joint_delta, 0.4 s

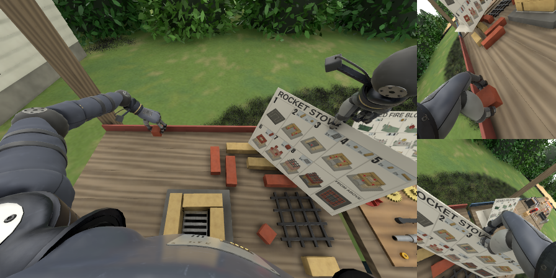R joints 111 62 -96 124 69 -102 97, 482 -297 1159, -1 0 -100, 77 -64 -1, 0, tips 15 39 123, 23 52 126, 7 52 125, -10 43 56, -22 42 51. L joints 74 54 -99 54 136 -66 -99, 556 398 879, 0 1 -100, -14 99 1, 41, tips 15 -19 124, 23 -76 125, 6 -76 125, -10 -40 58, -21 -40 53. Torso joints 761. Base. Camera 124 15 1464, 59 12 -80, 21 -98 0

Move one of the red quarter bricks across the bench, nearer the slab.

R500501500502500500501500t500519492i498489496m498491496r499500501l501500500 L555707465838426581616485t503457483i498524494m500523492r499499499l500500500 T501 B500500500
